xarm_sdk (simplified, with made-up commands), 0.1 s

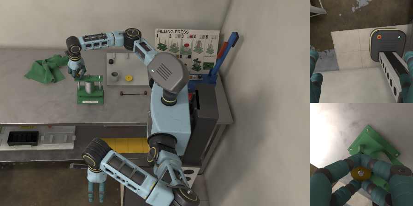R 518 -367 190, 0 0 -100, -70 -71 0, 0, tips 19 -4 129, 19 3 130, -19 3 130, -19 -4 130. L 303 342 391, 0 0 -100, -1 -100 0, 112, tips 19 66 131, 19 -66 131, -19 -66 131, -19 66 131. Base. Camera 203 808 1450, -7 -63 -78, -99 -1 10
right.set_servo_cartesian([518.0, -367.1, 190.5, -180.0, 0.1, -44.5])
right.set_gripper_position(0)
right.move_thumb(19.2, -3.7, 129.5)
right.move_index(18.6, 3.5, 129.5)
right.move_middle(-18.6, 2.9, 130.3)
right.move_ring(-18.6, -3.6, 129.7)
left.set_servo_cartesian([303.1, 341.6, 390.7, 179.8, 0.1, -0.3])
left.set_gripper_position(850)
left.move_thumb(18.6, 66.1, 131.1)
left.move_index(18.6, -66.0, 131.1)
left.move_middle(-18.6, -66.0, 131.1)
left.move_ring(-18.6, 66.1, 131.0)
base.move(0.0, 0.0, 0.0)

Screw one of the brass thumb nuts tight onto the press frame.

right.set_servo_cartesian([518.4, -367.1, 191.1, -180.0, 0.0, -49.4])
right.set_gripper_position(64)
right.move_thumb(18.2, -13.9, 130.5)
right.move_index(18.6, 14.1, 130.6)
right.move_middle(-18.6, 13.6, 130.4)
right.move_ring(-18.6, -14.3, 130.7)
left.set_servo_cartesian([303.2, 341.6, 390.6, 179.8, 0.1, -0.3])
base.move(0.1, 0.1, 0.0)
